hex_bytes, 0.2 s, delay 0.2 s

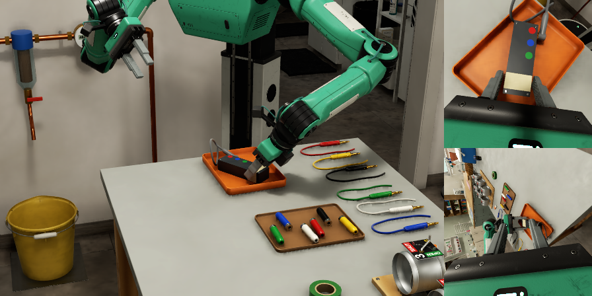R -196 586 1778, 52 59 -61, -55 78 29, 40. L 92 832 1696, -45 82 36, 62 0 78, 54. Camera 1752, 0 41 91, 100 0 0

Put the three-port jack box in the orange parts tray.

800800800800800800A2A88A80664680080080082A
